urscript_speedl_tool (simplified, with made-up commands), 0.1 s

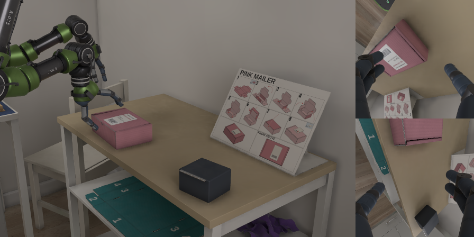R -245 510 1418, 52 79 33, 66 -62 42, 99, tips 0 -59 145, 12 58 147, -12 58 147. L -329 480 1771, 26 94 -24, 22 18 96, 99, tips 0 59 146, 12 -58 147, -12 -58 146. Base. Camera 1481, 0 35 94, 100 0 0

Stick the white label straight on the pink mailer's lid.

halt
